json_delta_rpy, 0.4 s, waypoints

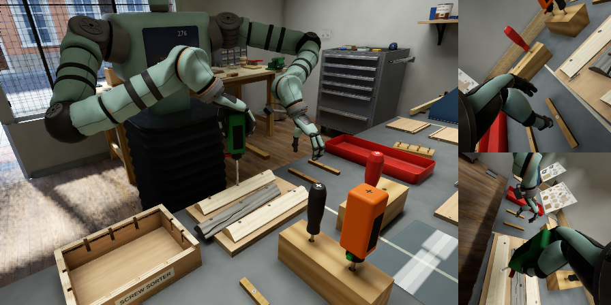R 418 -12 1005, -7 5 -100, 53 85 0, 37, tips 12 16 104, 18 64 105, 4 67 105. L 468 207 897, -1 -1 -100, -100 -3 1, 58, tips 13 -4 105, 18 -75 106, 3 -75 106. Base. Camera 933 -387 1251, -75 51 -43, 58 81 -5

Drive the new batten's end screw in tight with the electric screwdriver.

{"right": {"position": {"x": 2.2, "y": -1.5, "z": 12.1}, "rotation": {"roll": -0.5, "pitch": -0.2, "yaw": -1.0}, "grip": 0.27, "thumb": {"thumb_x": 2.7, "thumb_y": 24.0, "thumb_z": -6.9}, "index": {"index_x": -1.3, "index_y": -17.4, "index_z": -3.6}, "middle": {"middle_x": -1.1, "middle_y": -8.5, "middle_z": -2.0}}, "left": {"position": {"x": 2.0, "y": -0.2, "z": -1.0}, "rotation": {"roll": 0.0, "pitch": 0.1, "yaw": 0.0}, "thumb": {"thumb_x": -0.3, "thumb_y": 0.3, "thumb_z": 0.0}, "index": {"index_x": -0.4, "index_y": 0.0, "index_z": 0.0}, "middle": {"middle_x": 0.0, "middle_y": -0.2, "middle_z": 0.0}}, "base": {"forward": 0.0, "left": 0.2, "turn_left": 0.0}}
